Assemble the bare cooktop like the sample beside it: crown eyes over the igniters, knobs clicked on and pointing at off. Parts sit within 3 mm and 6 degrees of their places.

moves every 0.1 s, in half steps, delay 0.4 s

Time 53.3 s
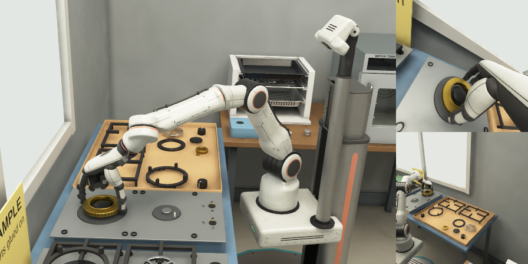C522 R432702585500600500404500529078t522499677i522632678m509564590r486560580l469559573e549629642

hold
hold
R502496502
hold
hold
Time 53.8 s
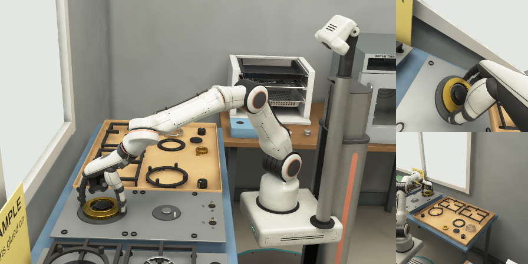C522 R432704585499600500404499529078t522499677i521632678m509564590r486560580l469559573e549629642

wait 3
Rt502526501m500500499r499501499
hold
R502498502t501518501i500481501r500501500
Rt500505501i500494501m500500501r501500500
Rt499499500i500501500
Rt499499500i500501500
Rt499499500i500502500
Rt500498500i500502500
Rt500494500i500507500m500499503r499499502l500499502
Rt500492499i500509500m500499508l501497504
Rm500500508r500498508l501496505
Rm500500508r500498506l501498507
R502494506t500501500m500499507r500499504
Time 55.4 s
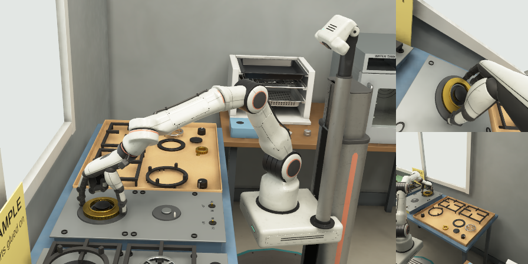C522 R432704585500600500404500529084t522495677i521636678m509564590r486560580l469559573e549629641

R505486516m500498506r500500503l501500503
R510478531r500500503l501500503
R518478557496500502500r500500503
R524484583r500500503l500500502
R529488598496500500500r500500503
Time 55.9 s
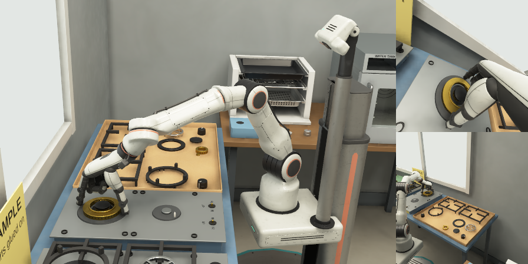C522 R433704585500600500404500529093t522489676i521644677m509562603r486558588l469556581e549629642

R531492604496500500500r500499502
R533492604494500500500
R533494606496500500500t500505500i500495500
R531494606496500500500t500511500i500489500
R531496604496500500500t499504501i500496501
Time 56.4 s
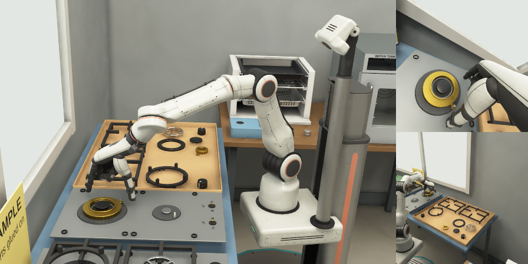C522 R437700602498600497404499529092t522490676i521644677m509561605r486558592l470555584e559621653

R533496604498500502500t500512502i501488502m500500498r500501498l501501498
R533498604498500502500t500504500i500495500m500500501r500500501l501500500
R531498604496500500500t500508500i500493500m500500499r500500499l500500499
R531498604496500500500t500514500i500487500m500500496r500500496l500501497
R531498604498500500500t500497499i500502499m500500501r500500501l500500501
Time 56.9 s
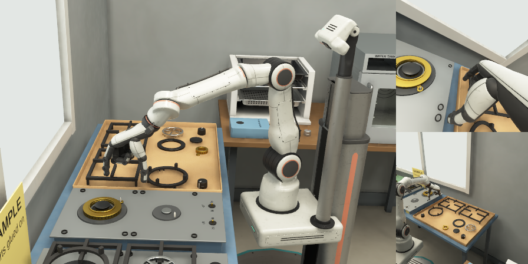C522 R446699630497600492404500528080t521497677i521636678m509561605r486557593l470555584e576615667

R531498604498500500500t500493499
R531500604496500500500t500491499
R531500604
R531502604498500500500
R533502604498498500500
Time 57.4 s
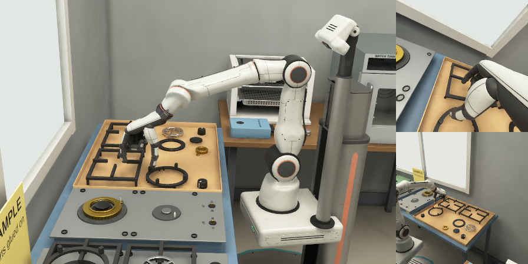C522 R455699659496599487404499528060t521511678i521622679m509561602r486557591l470556582e591615671

R533502606498498500500
R531502606498500500500
R531504606496500500500
R531506602
R531508602498500500500
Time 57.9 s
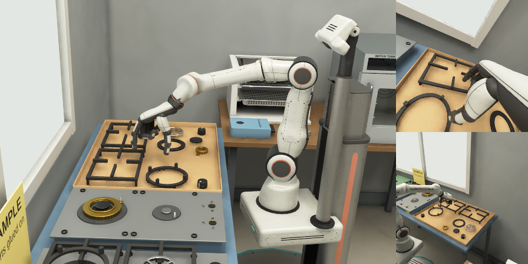C522 R463699687495598483404500527073t521502677i521631678m509561606r486557594l470555585e597615669

R531510602498500500500
R529512602498498500500
R529518598498498500500
R526528586498500500500
R521538567498500500500
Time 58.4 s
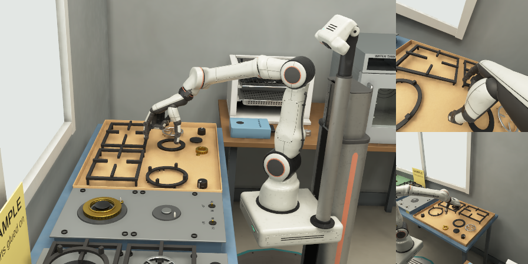C522 R473701718494597478404500527073t521502677i521631678m509561606r486557594l470555585e589614670

R513542537
R505536512
R502518500
R500504498
hold
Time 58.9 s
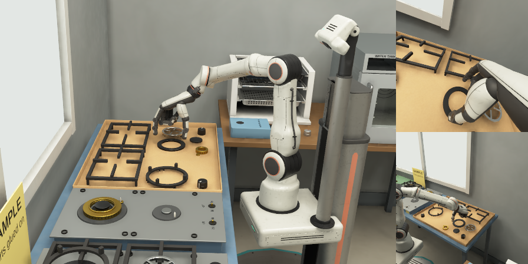C522 R479707740493596475403500525073t521502677i521631678m509561606r486557594l470555585e581615679

hold
hold
hold
R502500496
hold
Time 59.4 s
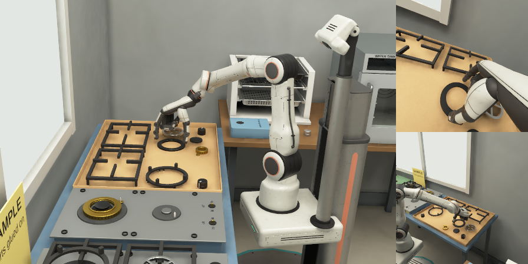C522 R480712742493597475403500525073t521502677i521631678m509561606r486557594l470555585e580615680

hold
hold
R502508496500502500500
R504516494500504500500
R502518496
R500514498
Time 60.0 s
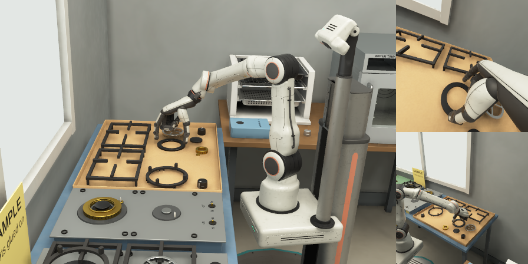C522 R480712741493597475403500525073t521502677i521631678m509561606r486557594l470555585e580615680

R500508500
hold
hold
Rt499506500i500493500
Rt499512500i500487500
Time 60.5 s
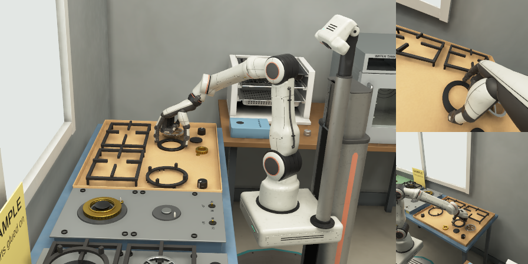C522 R480716740493597475404500527073t522502677i521631678m509561606r486557594l470555585e580615680

Rt499513500i500487500
Rt500511500i500493500
Rt500505501i501491501m500500498r500500498l500500499
Rt500513500i501483500m500500496r500500496l501500496
Rt500521499i501476499m500499495r500500496
Rt500522499m500500495r500500496l501501496
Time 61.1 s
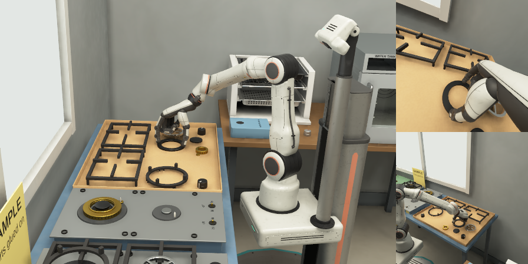C522 R480715741493597475404500527062t522509676i521623678m509561606r486557594l470555585e580615680

Rm500500495r500500496l501501496
Rm500500496r499500496
Rm500500496r499501496l500501497
Rm500500496r500501496l500501497
Rm500500496r500501496l500501497
